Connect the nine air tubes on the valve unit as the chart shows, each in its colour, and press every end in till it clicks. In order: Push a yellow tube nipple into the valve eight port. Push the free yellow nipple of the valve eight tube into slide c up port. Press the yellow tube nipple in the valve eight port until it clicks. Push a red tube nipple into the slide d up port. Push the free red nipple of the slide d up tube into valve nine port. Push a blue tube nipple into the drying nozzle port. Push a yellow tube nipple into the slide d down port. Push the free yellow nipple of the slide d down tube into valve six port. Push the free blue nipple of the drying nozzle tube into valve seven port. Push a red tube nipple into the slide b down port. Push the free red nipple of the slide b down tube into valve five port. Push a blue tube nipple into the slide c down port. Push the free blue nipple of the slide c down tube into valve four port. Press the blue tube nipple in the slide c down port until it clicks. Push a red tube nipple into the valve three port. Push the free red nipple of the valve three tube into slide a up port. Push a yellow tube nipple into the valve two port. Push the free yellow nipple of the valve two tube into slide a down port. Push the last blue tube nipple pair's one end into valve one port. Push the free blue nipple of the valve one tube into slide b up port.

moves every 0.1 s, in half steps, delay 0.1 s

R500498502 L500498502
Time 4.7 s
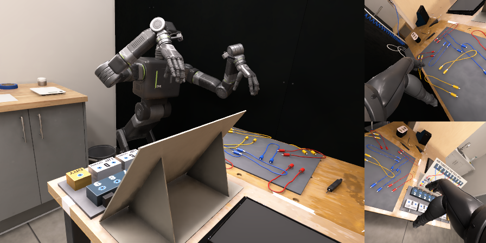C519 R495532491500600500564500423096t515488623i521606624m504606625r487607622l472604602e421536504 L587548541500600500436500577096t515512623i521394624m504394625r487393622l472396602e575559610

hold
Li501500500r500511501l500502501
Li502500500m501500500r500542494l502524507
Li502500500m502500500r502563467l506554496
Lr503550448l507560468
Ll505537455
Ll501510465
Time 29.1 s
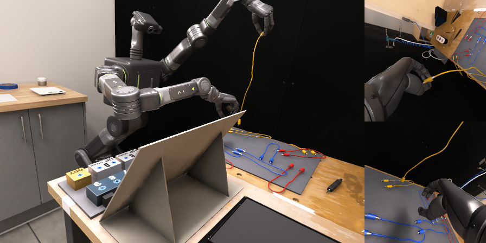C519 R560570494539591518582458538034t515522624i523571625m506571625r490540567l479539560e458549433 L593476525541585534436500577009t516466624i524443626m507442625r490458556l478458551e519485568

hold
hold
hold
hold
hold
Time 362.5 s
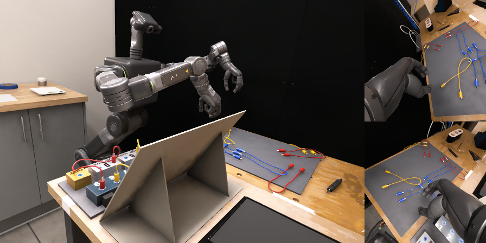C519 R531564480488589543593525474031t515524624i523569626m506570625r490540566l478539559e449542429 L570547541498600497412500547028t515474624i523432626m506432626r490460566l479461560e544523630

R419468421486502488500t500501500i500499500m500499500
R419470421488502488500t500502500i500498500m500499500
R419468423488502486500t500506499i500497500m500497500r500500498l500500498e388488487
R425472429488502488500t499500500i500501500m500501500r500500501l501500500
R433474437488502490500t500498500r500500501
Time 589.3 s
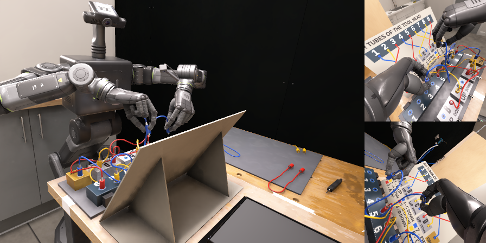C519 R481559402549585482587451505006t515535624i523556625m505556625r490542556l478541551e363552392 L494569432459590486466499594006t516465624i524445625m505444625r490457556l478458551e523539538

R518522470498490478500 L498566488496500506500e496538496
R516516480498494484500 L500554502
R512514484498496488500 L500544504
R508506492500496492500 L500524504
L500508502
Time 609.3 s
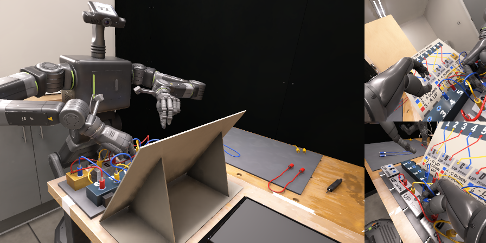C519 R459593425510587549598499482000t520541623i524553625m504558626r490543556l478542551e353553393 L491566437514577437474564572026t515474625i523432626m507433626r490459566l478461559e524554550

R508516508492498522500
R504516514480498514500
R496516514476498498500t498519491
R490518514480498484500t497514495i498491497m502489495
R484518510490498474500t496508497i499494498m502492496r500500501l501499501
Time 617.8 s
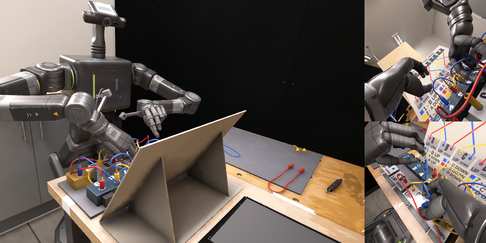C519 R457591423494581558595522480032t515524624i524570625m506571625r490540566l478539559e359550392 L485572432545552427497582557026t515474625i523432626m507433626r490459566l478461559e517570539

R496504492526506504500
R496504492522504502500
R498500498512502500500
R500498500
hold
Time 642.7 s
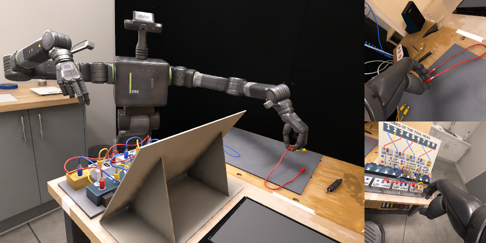C519 R419552439522597513550500413028t515526624i524568625m506568625r490540566l479539560e330536487 L618584454505600503435501576009t515467625i524442626m506443625r490459561l479460555e577544546

L447412547510514484500r500499497l500499498e515464550
L443412549510514484500e512466542
L443414551512514484500e508468538
L443418551512514484500r500499498l500499498
L441414549512514484500
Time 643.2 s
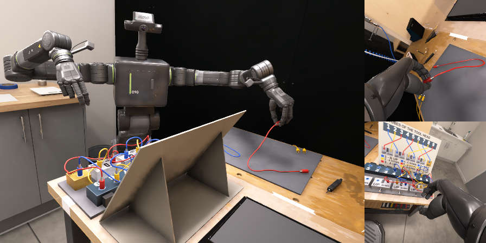C519 R419552439522597513550500413028t515526624i524568625m506568625r490540566l479539560e331537487 L605562466520597509445504583009t515467625i524443626m506442625r490458558l479459553e580536558

L441418551512514484500
L441416551512514484500
L441416551512514484500
L441416551512514484500
L443420549514514484500
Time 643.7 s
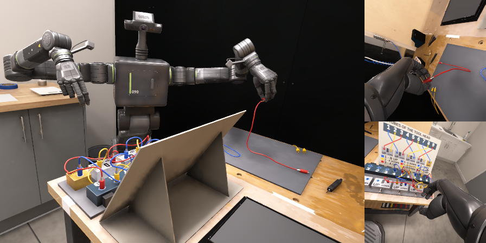C519 R419552439522597513550500413028t515526624i524568625m506568625r490540566l479539560e331536487 L591541479537592514456504589009t515467625i524442626m506442625r490458556l478458551e581529563

L445424547512514484500
L450432541510512486500
L458442534508510490500e494470498
L472460524508506494500e494474496
L488480512
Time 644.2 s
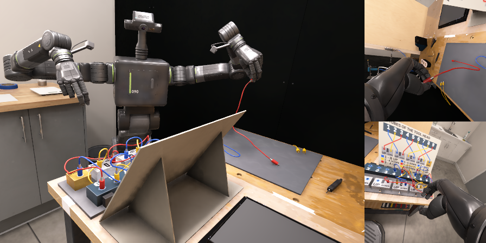C519 R419552439522597513550500413028t515526624i524568625m506568625r490540566l479539560e331536487 L579524490549585517465501594009t515467625i524442626m506442625r490458556l478458551e579522563

hold
hold
hold
hold
L498498500
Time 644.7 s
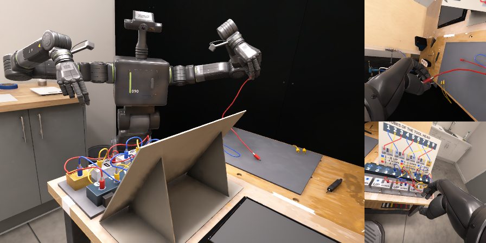C519 R419552439522597513550500413028t515526624i524568625m506568625r490540566l479539560e330536487 L578523490550585518466500594009t515467625i524443626m506442625r490458556l478458551e579520563

L498498498 B500500501
L498498496500502500500 B500500502
L498498494 B500499504
L496498492500502500500 B500499505
L494498490500502500500 B500499507
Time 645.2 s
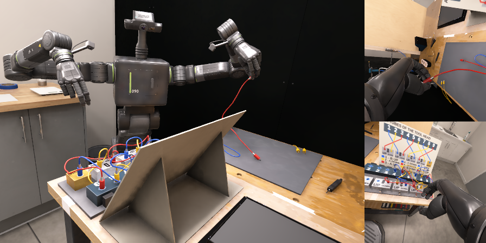C519 R419552439522597513550500414028t515526624i524568625m506568625r490540566l479539560e331536487 L578523490550585518466500594009t515467625i524443626m506442625r490458556l478458551e579520563

L492500488500504500500 B500499508
L492500486500504500500 B500499509
L492498482500504500500 B500499510
L490498480498506500500 B500499512
L490498478498506500500 B500498513
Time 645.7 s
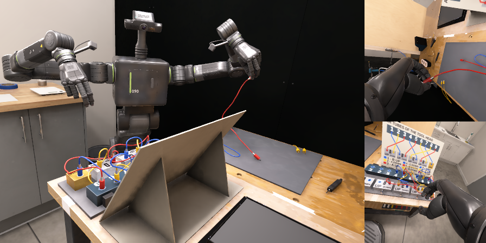C519 R423552438521597514553500415028t515526624i524568625m506568625r490540566l479539560e333536483 L578522490550585518466500594009t515467625i524443626m506442625r490458556l478458551e578520564

L488498476500506500500 B500498514
L488498472500506500500 B500498515
L486500472500506500500 B500498516
L486498472500508500500 B499498517
L486498470500508500500 B499498518
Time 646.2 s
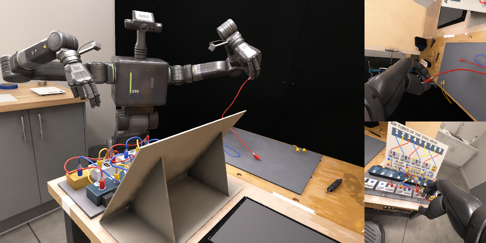C519 R429552437521597515557500418028t515526624i524568625m506568625r490540566l479539560e336536477 L578523490550585518466500594009t515467625i524443626m506442625r490458556l478458551e576519565

L484498468498508500500 B500498520
L484498466498508500500 B500498521
L482498462500508500500 B500497521
L482498462500510500500e492490476 B500497522
L480498462500510498500 B500497522
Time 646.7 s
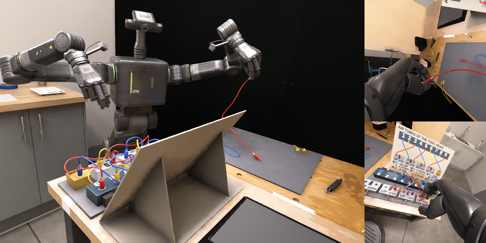C519 R437552436519597516563500423028t515526624i524568625m506568625r490540566l479539560e341536469 L578523490550585518466500594009t515467625i524443626m506442625r490458556l478458551e573518568

L480498460498510498500 B500497523
L480498460498510500500 B500497523
L480498460500510500500 B500497525
L480498458500510500500 B499497525
L479498456500510500500 B499497526
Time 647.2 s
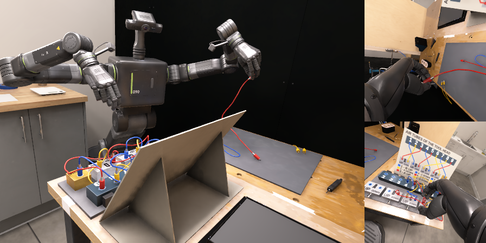C519 R446552435518597518570500428028t515526624i524568625m506568625r490540566l479539560e348536460 L578523490550584518466500594009t515467625i524443626m506442625r490458556l478458551e568516570

L478498458498510500500 B500497525
L478498458498512500500 B500497526
L479498456500512500500 B500497526
L477498456500510500500 B500497526
L478498458498510500500 B500497526
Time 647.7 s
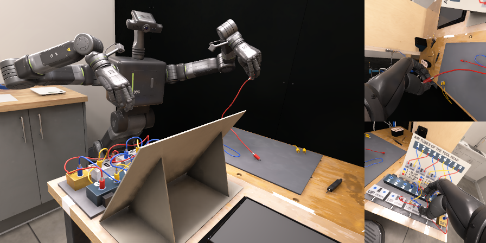C519 R457552435516597519576500435028t515526624i524568625m506568625r490540566l479539560e357536451 L578523490550585518467500594009t515467625i524443626m506442625r490458556l478458551e564515572

L478498458498510500500t501489497m500506497r499499499e490492472 B500497526
L478498458500512500500 B500496526
L477496456500512500500 B500496526
L477498456500510500500 B499497525
L478498458498510500500 B499497525
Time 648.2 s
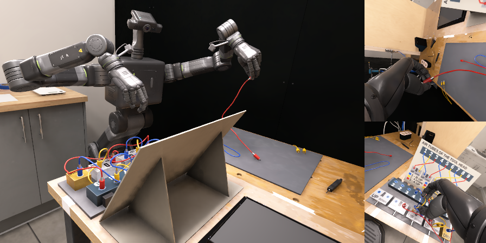C519 R467552436514597521582500443028t515526624i524568625m506568625r490540566l479539560e366536442 L578523489550585518467500594009t515467625i524443625m507443625r490457556l478458551e558514574

L478498460498510500500 B500497525
L480498462500510500500 B500497524
L482498460500510500500 B500497523
L482500462500510500500 B500497523
L480496464498510500500 B500497523
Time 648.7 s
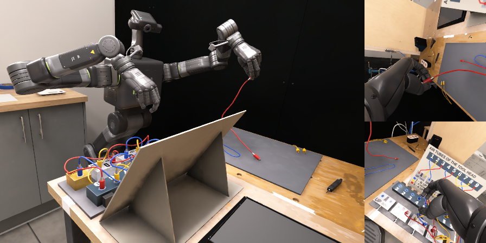C519 R477552438513597522587500450028t515526624i524568625m506568625r490540566l479539560e375536436 L578523489550585518466500594009t515467625i524443625m507443625r490457556l478458551e553513574

L480498466498510500500 B500498522
L482496468498508500500 B500498521
L484498468500508498500e488490474 B500498520
L484498468500508498500 B500497520
L484498470500508500500 B500497519
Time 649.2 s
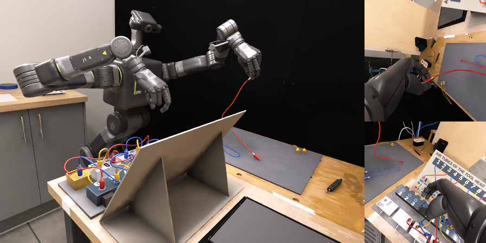C519 R485552440511597523590500457028t515526624i524568625m506568625r490540566l479539560e385536430 L578523490550584518467500594009t515467625i524443625m507443625r490457556l478458551e549513575

L484496472500508500500 B499498518
L486498474500506500500 B499498516
L488498478498506500500 B500498515
L488498480498506500500 B500498514
L490500480500506500500 B500499513
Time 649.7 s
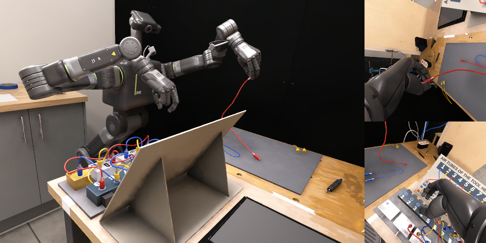C519 R491552443509597524593500462028t515526624i524568625m506568625r490540566l479539560e392536426 L578523490550585517467501594009t515467625i524443625m507443625r490457556l478458551e545512575

L490498482500504500500 B500499511
L490496486500504500500 B500499510
L492496488500504500500 B500499509
L492496490 B500499508
L494498492498502500500 B500499507
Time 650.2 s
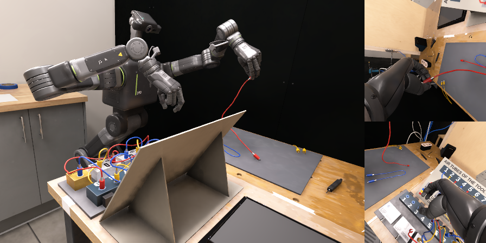C519 R495552444508597524594500466028t515526624i524568625m506568625r490540566l479539560e397536424 L578523490550585518467500594009t515467625i524443625m507443625r490457556l478458551e542512575

L494498494 B500499506
L496498498500502500500
L496498498 B500500502
hold
hold
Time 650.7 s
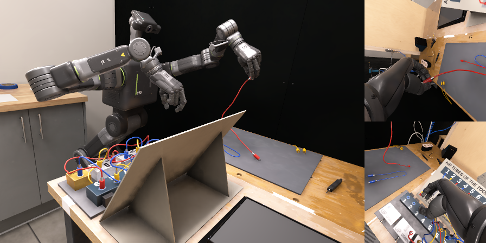C519 R497552445508597524595500467028t515526624i524568625m506568625r490540566l479539560e399536423 L578523489550585518466500594009t515467625i524443625m507443625r490457556l478458551e541512575

hold
hold
R528504514494492500500t500497500i500503500m500503500 L506494528
R560508527488486500500 L513490552
R588514539484480500500 L521488568t502488497i498507498
R599516543482478500500m500501500 L521488570
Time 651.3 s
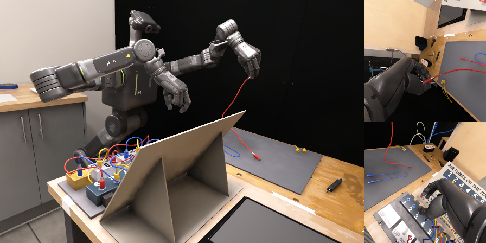C519 R502553447507598521596499472032t515524624i524570625m506570625r490540566l479539560e406536422 L579522494550584518466500594009t515467625i524443625m507443625r490457556l478458551e542512579

R601518543482476500500 L517488568
R598516541482476498500 L509488566
R599518543482476498500e604492519 L505490566
R597520545482478498500 L501492564
R597522547482480498500 L499494560e503500554
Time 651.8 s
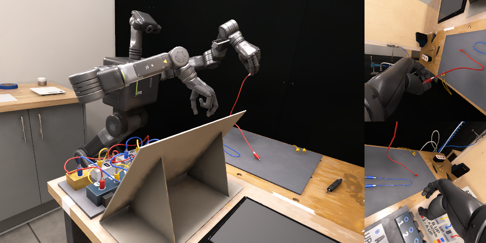C519 R528559456503600507600497493033t515523624i524571625m506571625r490540566l479539560e434535423 L583520511550585518466500594009t515467625i523443626m507443625r490457556l478458551e546514594

R595526549484480498500 L497496554e501500550
R593530551484480498500 L493496550e500502542
R591532551486482498500 L491498546
R589534551486484498500 L490498540
R589536553488484498500 L492498536t502489497i499506498m499504499
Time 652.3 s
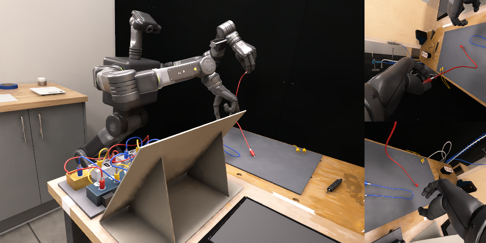C519 R552566468503600493599498511033t515523624i524571625m506571625r490540566l479539560e458535433 L583519524550585518466500594009t515467625i523443626m507443625r490457556l478458551e546515606

R587538553488484498500 L492498532
R583536551488484498500 L492498532
R575530545488486498500e565506569 L492498528
R562526537492490498500e553504563 L494496524
R548520529494492498500 L494496514t501489497m500504498
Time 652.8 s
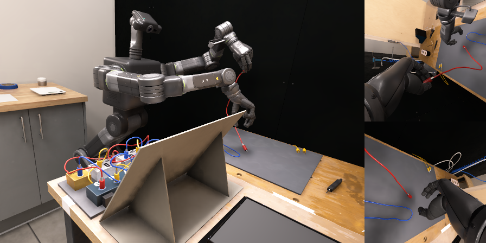C519 R575576481504599484597500525033t515523624i524571625m506571625r490540566l479539560e478538450 L581519533550585518466500594009t515467625i523443626m506443625r490457556l478458551e546517613

R536516522494494498500 Lt501490497
R518508510
hold
hold
Lt501488497
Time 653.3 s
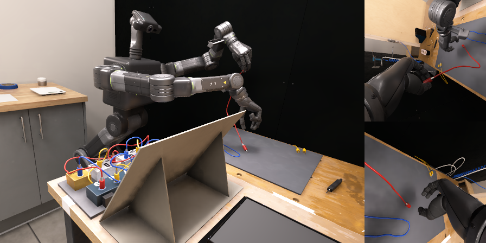C519 R583579485505598480596501529033t515523624i524571625m506571625r490540566l479539560e485539459 L581519534550585518466500594009t515468625i523443626m506443625r490457556l478458551e546517615

hold
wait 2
R496496500 Lt501489497
hold
R496496498
Lt501490497
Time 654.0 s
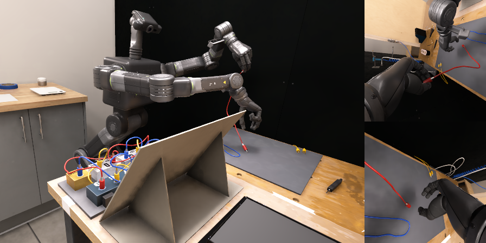C519 R583579486506598480596500529033t515523624i524571625m506571625r490540566l479539560e485538459 L581519534550585518466500594009t515467625i523443626m506443625r490457556l478458551e546517615

hold
hold
R496508498500498496500 L498492494
R496520496498498494500 L500486488t501489497
R494530494498498492500 L502482484t501488497
R494532492498498492500 L502482484
